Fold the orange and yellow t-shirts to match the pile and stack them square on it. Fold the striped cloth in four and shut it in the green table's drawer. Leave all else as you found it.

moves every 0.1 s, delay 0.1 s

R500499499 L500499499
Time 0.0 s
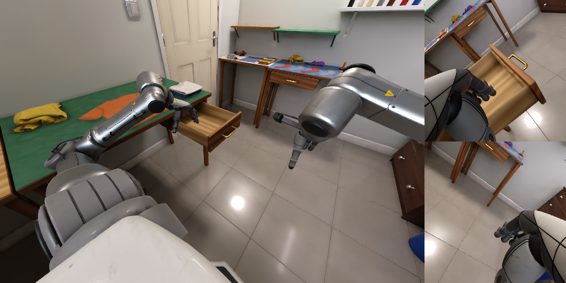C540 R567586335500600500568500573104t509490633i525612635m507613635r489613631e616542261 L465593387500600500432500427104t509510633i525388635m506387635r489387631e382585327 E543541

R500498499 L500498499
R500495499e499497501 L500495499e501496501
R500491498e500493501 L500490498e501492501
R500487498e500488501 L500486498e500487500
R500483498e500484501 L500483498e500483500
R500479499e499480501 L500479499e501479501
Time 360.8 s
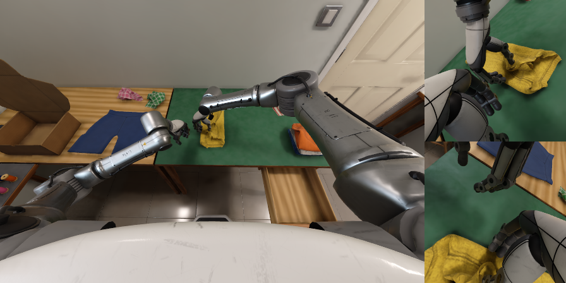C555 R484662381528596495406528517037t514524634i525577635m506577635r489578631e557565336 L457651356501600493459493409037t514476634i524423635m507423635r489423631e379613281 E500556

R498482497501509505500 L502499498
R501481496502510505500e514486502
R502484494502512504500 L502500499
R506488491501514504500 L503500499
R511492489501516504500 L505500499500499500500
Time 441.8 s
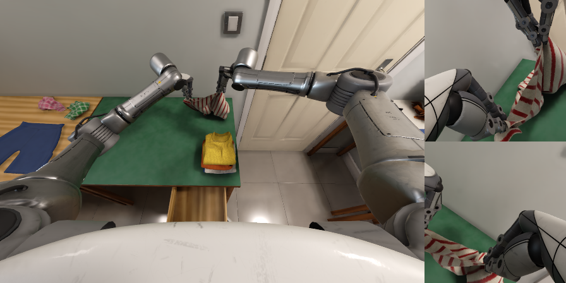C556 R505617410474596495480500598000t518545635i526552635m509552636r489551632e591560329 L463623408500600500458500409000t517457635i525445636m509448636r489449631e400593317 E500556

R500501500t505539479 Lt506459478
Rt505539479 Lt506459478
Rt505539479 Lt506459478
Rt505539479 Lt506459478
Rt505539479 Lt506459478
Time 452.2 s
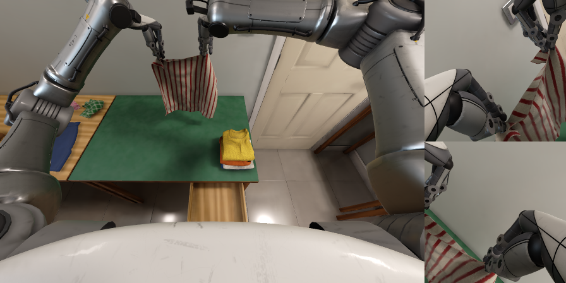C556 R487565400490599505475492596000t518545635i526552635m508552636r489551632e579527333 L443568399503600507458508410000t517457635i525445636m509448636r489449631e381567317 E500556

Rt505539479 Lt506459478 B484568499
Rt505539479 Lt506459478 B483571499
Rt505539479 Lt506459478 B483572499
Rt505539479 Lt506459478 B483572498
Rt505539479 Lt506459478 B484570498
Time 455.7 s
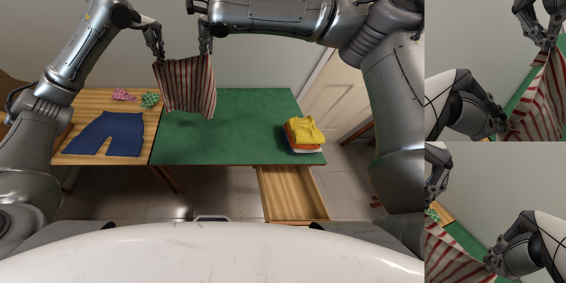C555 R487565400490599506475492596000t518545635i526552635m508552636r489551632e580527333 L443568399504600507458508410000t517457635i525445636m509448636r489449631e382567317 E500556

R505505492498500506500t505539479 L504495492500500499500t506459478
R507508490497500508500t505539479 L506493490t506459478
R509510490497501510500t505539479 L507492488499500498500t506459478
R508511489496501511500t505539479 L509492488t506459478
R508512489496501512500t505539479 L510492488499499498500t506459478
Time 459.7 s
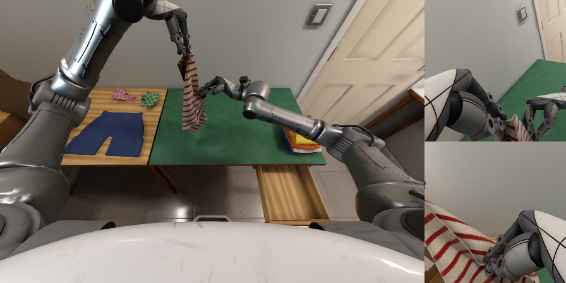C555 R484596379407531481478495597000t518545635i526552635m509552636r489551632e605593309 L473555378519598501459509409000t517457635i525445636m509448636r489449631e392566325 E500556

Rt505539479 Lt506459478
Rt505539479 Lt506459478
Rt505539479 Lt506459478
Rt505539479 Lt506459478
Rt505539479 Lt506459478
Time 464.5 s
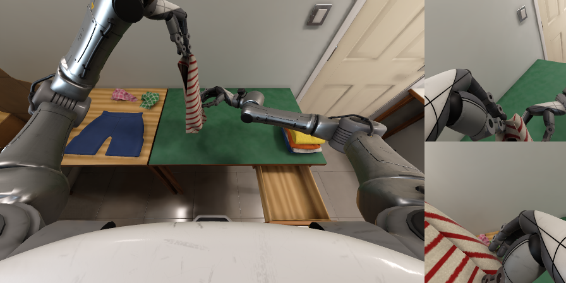C555 R484612384407531478475495597037t514524635i525577635m506578635r489577631e604586314 L473555378519598501459509409000t517457635i525445636m509448636r489449631e392566325 E500556

Lt506459478
Lt506459478
R499499498 Lt506459478
Lt506459478
Lt506459478
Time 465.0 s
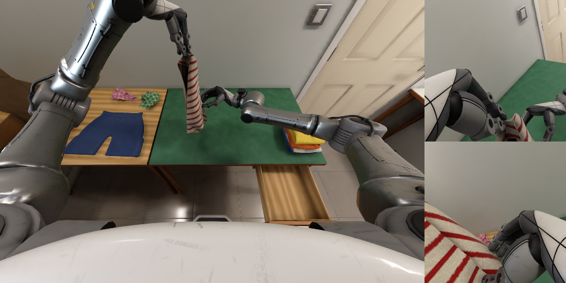C555 R484612384407531478475495597037t514524635i525577635m506578635r489577631e604586313 L473555378519598501459509409000t517457635i525445636m509448636r489449631e392566325 E500556

Lt506459478
Lt506459478
Lt506459478
Lt506459478
Lt506459478
Lt506459478
R501499497500499500500 L500499498500502500500t506459478
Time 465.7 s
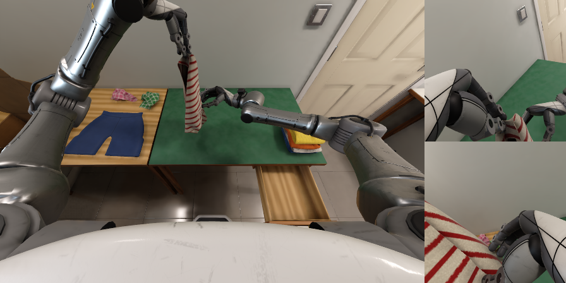C555 R484612384407531478475495597037t514524635i525577635m506578635r489577631e604586313 L473555378519598501459509409000t517457635i525445636m509448636r489449631e392566325 E500556

R505499497 L500497499500504500500t506459478
R509499497500499501500 L499496499500507500500t506459478
R512500497500498501500 L500495499500509500500t506459478
R514500496 L500496499500510500500t506459478
R516500497500498500500 L500495499500511500500t506459478
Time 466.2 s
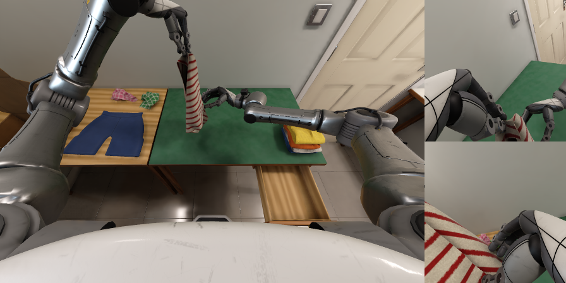C555 R487612383408530476473494596037t514524635i525577635m506578635r489577631e606577316 L473554378519598499452508413000t517457635i525445636m509447636r489449631e392565325 E500556

R514502495499497500500 L499495499500512499500t506459478
R512500496500497500500 L500495499501513499500t506459478
R510502495500497500500 L499498499500514500500t506459478
R508502495500497501500 L500498499500514500500t506459478
R506502494499497501500 L500497499500514500500t506459478
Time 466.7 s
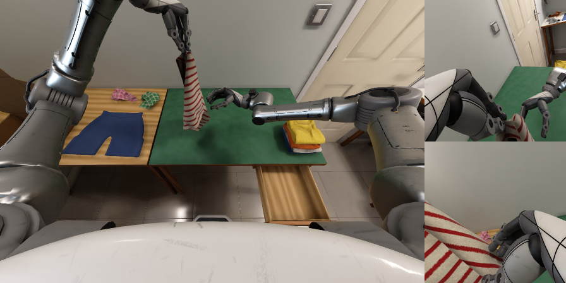C555 R495613382408529472469494595037t514524635i525577635m506578635r489577631e608564319 L473553378519598495434509426000t517457635i525445636m509447636r489449631e392564325 E500556

R505503493499497501500 L500498499500514500500t506459478
R505503493499497501500 L500498499500515500500t506459478
R505504493500498502500 L500498499500514500500t506459478
R504503493500498502500 L500498499500513499500t506459478
R503503492500498501500 L500498499500513499500t506459478
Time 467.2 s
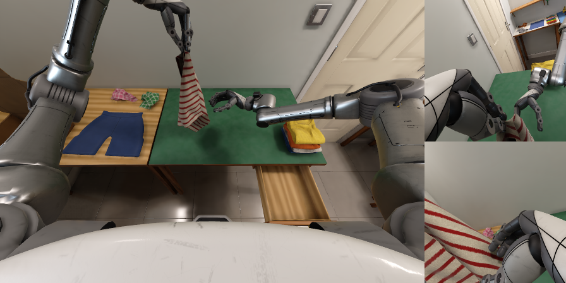C555 R498615379409526468465494594037t514524635i525577635m506578635r489577631e608561320 L473552378516598490416508446000t517457635i525445636m509447636r489449631e394562326 E500556

R502503493499498501500 L500498499500512500500t506459478
R501503493499498501500 L500499499500511500500t506459478
R500503493500498501500 L500499499500510500500t506459479
R500503494500498501500 L500499498500509500500t506459479
R500502495 L500498498500506500500t506459478
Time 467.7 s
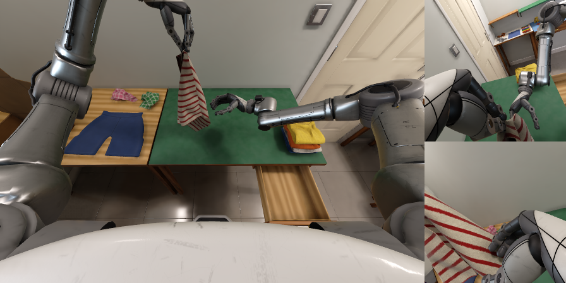C555 R499617376410525464462495592037t514524635i525577635m506578635r489577631e608561320 L473552378515598487407509464000t517457635i525445636m509447636r489449631e397561328 E500556

L500499498500503500500t506459478
Lt506459478
Lt505459478
Lt505459478
Lt505459478
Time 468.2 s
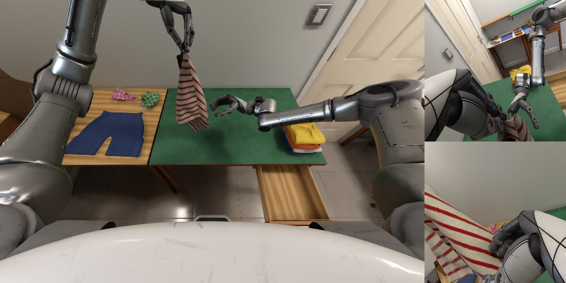C555 R499618375410524463461495592037t514524635i525577635m506578635r489577631e608561320 L473552378514598486406509468000t517457635i525445636m509447636r489449631e398560328 E500556

Lt505459478
Lt505459478
R500499499 Lt505459478
Lt505459478
Lt505459478
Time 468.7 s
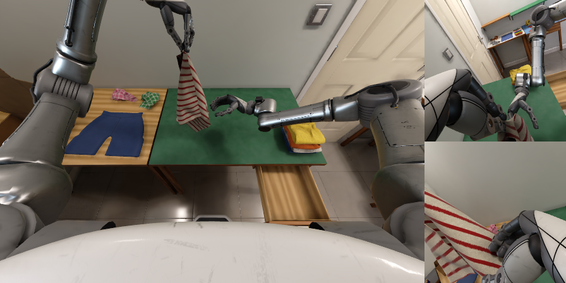C555 R499618376410524463461495592037t514524635i525577635m506578635r489577631e608561320 L473552378514598486406509468000t517457635i525445636m509447636r489449631e398560328 E500556

Lt505459478
Lt505459478
Lt505459478
Lt505459478
R499500495 Lt505459478
R499500489 Lt505459478
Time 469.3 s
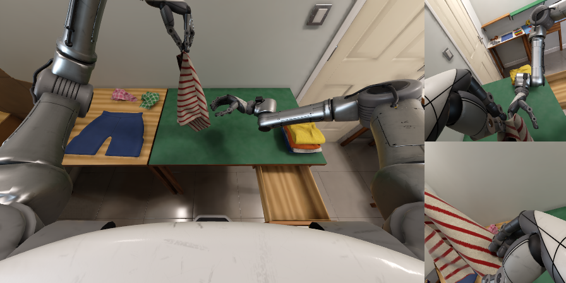C555 R499618376410524463461495592037t514524635i525577635m506578635r489577631e607561320 L473552378514598486406509468000t517457635i525445636m509447636r489449631e398560328 E500556

R499501485 Lt505459478
R498502483 Lt505459478
R498501484 Lt505459478
R498501485 Lt505459478
R497500486 Lt505459478
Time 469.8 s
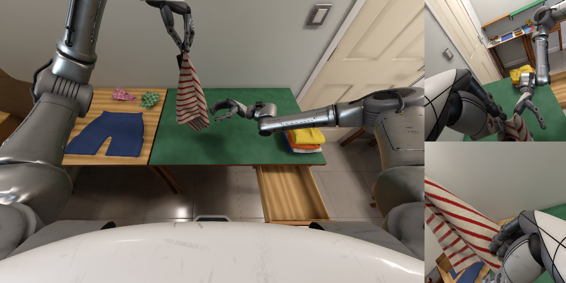C555 R498619369410524464461495592037t514524635i525577635m506578635r489577631e611564317 L473552378514598486406509468000t517457635i525445636m509447636r489449631e397560328 E500556

R497500487 Lt505459478
R494500490 Lt505459478
R489499491 Lt505459478
R485499494 Lt505459478
R484499497e490506506 Lt505459478
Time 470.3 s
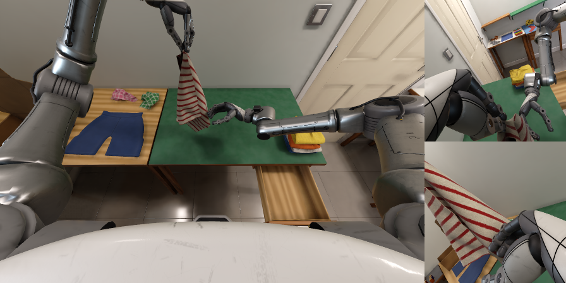C555 R495619364410524463461495592037t514524635i525577635m506578635r489577631e613568314 L473552378514598486406509468000t517457635i525445636m509447636r489449631e397560328 E500556

R484499501 Lt505459478
R487499506 Lt505459478
R489499509 Lt505459478
R490499510 Lt505459478
R491499508 Lt505459478
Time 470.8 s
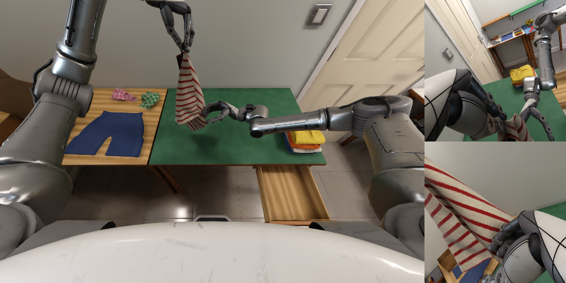C555 R488619367410524463461495592037t514524635i525577635m506578635r489577631e608570317 L473552378514598486406509468000t517457635i525445636m509447636r489449631e398560328 E500556

R492499507 Lt505459478
R494498504 Lt505459478
R497499502 Lt505459478
Lt505459478
Lt505459478
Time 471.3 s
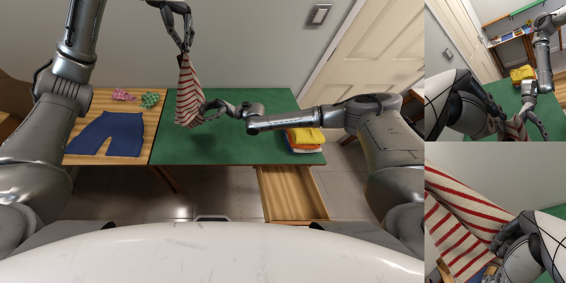C555 R485619370410524463461495592037t514524635i525577635m506578635r489577631e604570320 L473552378514598486406509468000t517457635i525445636m509447636r489449631e398560328 E500556

Lt505459478
Lt505459478
Lt505459478
Lt505459478
Lt505459478
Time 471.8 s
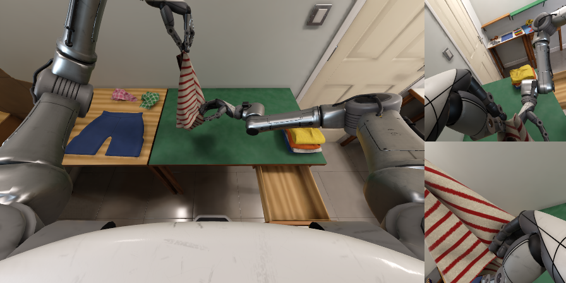C555 R485619370410524463461495592037t514524635i525577635m506578635r489577631e604570320 L473552378514598486406509468000t517457635i525445636m509447636r489449631e398560328 E500556

Lt505459478
Lt505459478
Lt505459478
Lt505459478
Lt505459478
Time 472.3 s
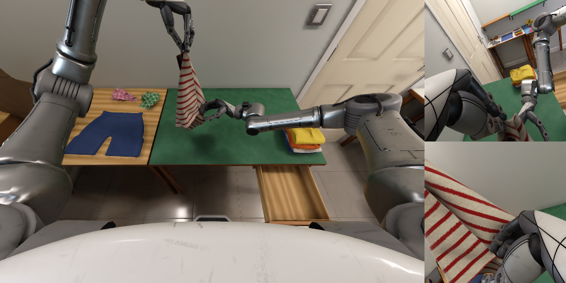C555 R485619370410524463461495592037t514524635i525577635m506578635r489577631e604570320 L473552378514598486406509468000t517457635i525445636m509447636r489449631e398560328 E500556

Lt505459478
Lt505459478
Lt505459478
Lt505459478
Lt505459478
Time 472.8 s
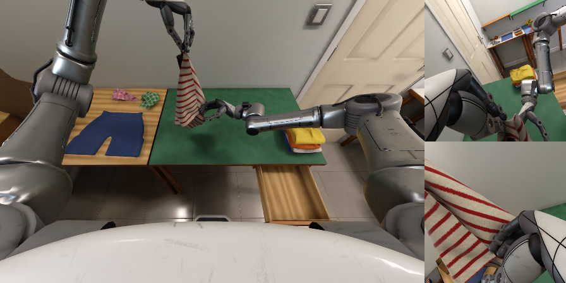C555 R485619370410524463461495592037t514524635i525577635m506578635r489577631e604570320 L473552378514598486406509468000t517457635i525445636m509447636r489449631e398560328 E500556

Lt505459478
Lt505459478
Lt505459478
Lt505459478
Lt505459478
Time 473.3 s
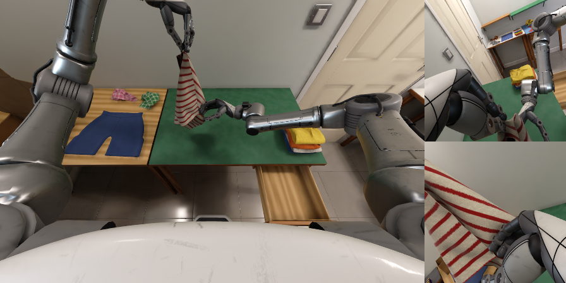C555 R485619370410524463461495592037t514524635i525577635m506578635r489577631e604570320 L473552378514598486406509468000t517457635i525445636m509447636r489449631e398560328 E500556

Lt505459478
Lt505459478
Lt505459478
Lt505459478
Lt505459478
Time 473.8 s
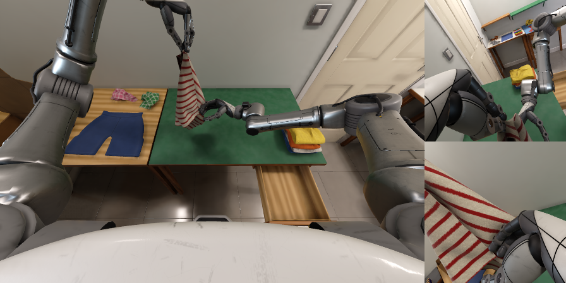C555 R485619370410524463461495592037t514524635i525577635m506578635r489577631e604570320 L473552378514598486406509468000t517457635i525445636m509447636r489449631e398560328 E500556

Lt505459478
Lt505459478
Lt505459478
Lt505459478
Lt505459478
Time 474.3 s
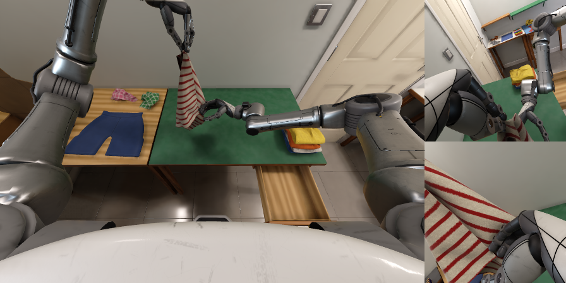C555 R485619370410524463461495592037t514524635i525577635m506578635r489577631e604570320 L473552378514598486406509468000t517457635i525445636m509447636r489449631e398560328 E500556

Lt505459478
Lt505459478
Lt505459478
R500500498 Lt505459478
R503503497500502500500 Lt505459478
R504507496500503500500 Lt505459478
R505510496500504500500 Lt505459478
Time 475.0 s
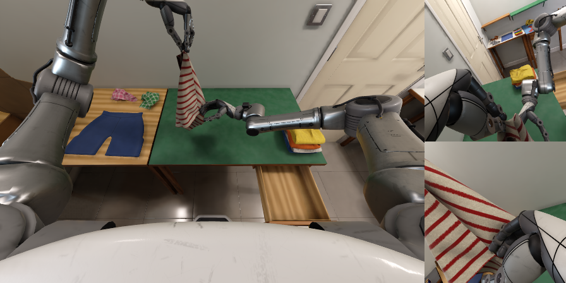C556 R486620370410524465463495593037t514524635i525577635m506578635r489577631e605571319 L473552378514598486406509468000t517457635i525445636m509447636r489449631e398560328 E500556

R503512496501505500500 Lt505459478
R500514495500506500500 L500499499t505459478
R494514493500506500500 Lt505459478
R490512492500506500500 Lt505459478
R493509493501506500500 Lt505459478
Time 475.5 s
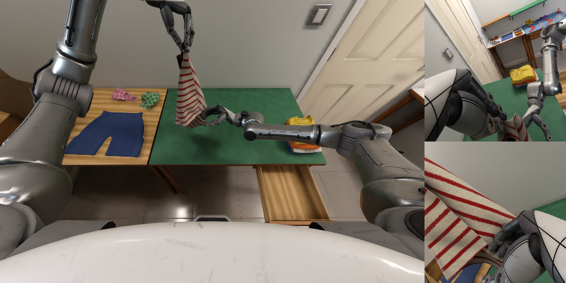C555 R485627368407524473471495595037t514524635i525577635m506578635r489577631e608587310 L473552378514598486406509468000t517457635i525445636m509447636r489449631e398560328 E500556

R494504495501506500500e478565456 Lt505459478
R492501498500506500500e473552464 Lt505459478
R489500499500506500500 Lt505459478
R487500499500506500500 Lt505459478
R485499499500505501500 Lt505459478
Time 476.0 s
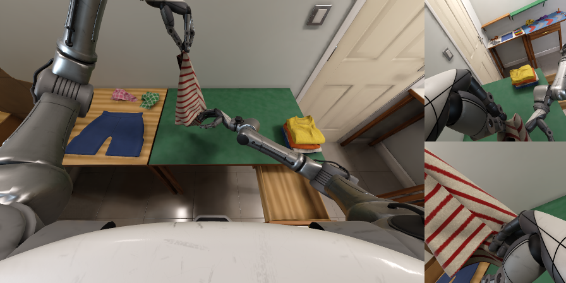C555 R481629368405525482480495598037t514524635i525577635m506578635r489577631e597618289 L473552378514598486406509468000t517457635i525445636m509447636r489449631e398560329 E500556

R487500499500504501500 Lt505459478
L500499498501500500500t505459478
Lt505459478
R500498499 Lt505459478
Lt505459478
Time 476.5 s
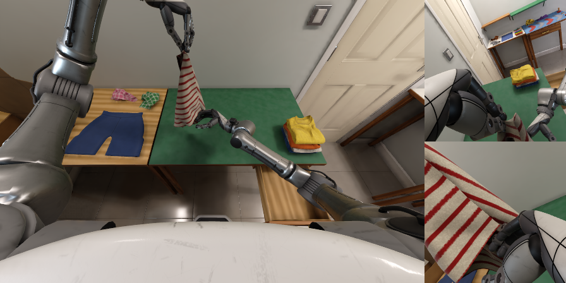C555 R478630368404524486485495599037t514524635i525577635m506578635r489577631e589626284 L473552378514598487406509468000t517457635i525445636m509447636r489449631e398560329 E500556

Lt505459478
Lt505459478
Lt505459478
Lt505459478
Lt505459478
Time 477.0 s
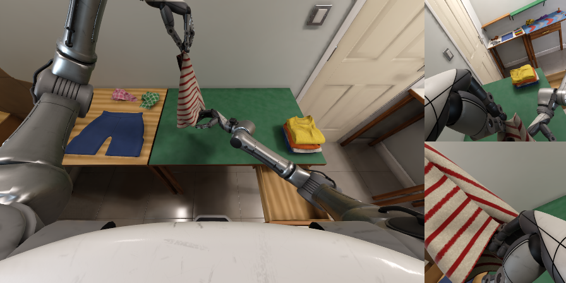C555 R477629368404524486485495599037t514524635i525577635m506578635r489577631e588626284 L473552378514598487406509468000t517457635i525445636m509447636r489449631e398560328 E500556

Lt505459478
Lt505459478
Lt505459478
Lt505459478
Lt505459478
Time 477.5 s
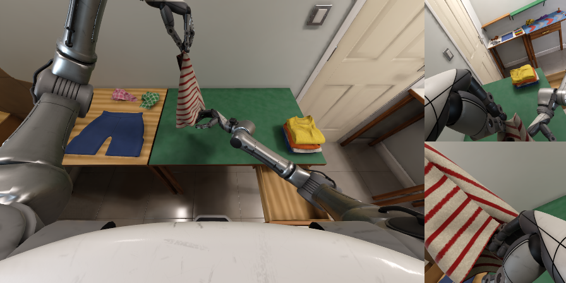C555 R477629368404524486485495599037t514524635i525577635m506578635r489577631e588626284 L473552378514598487406509468000t517457635i525445636m509447636r489449631e398560328 E500556

Lt505459478
Lt505459478
Lt505459478
Lt505459478
Lt505459478
Lt505459478
Lt505459478
Lt505459478
Lt505459478
Lt505459478
R500499499500498500500 Lt505459478
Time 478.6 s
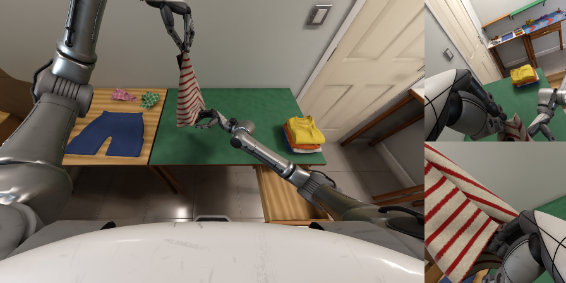C555 R477629368404524486485495599037t514524635i525577635m506578635r489577631e588626284 L473552378514598487406509468000t517457635i525445636m509447636r489449631e398560328 E500556

R500499501500495500500 Lt505459478
R501498503500492500500 Lt505459478
R502497504500490500500 Lt505459478
R505499507500491499500e521445548 L501499499t505459478
R505497508500491498500e504469530 Lt505459478
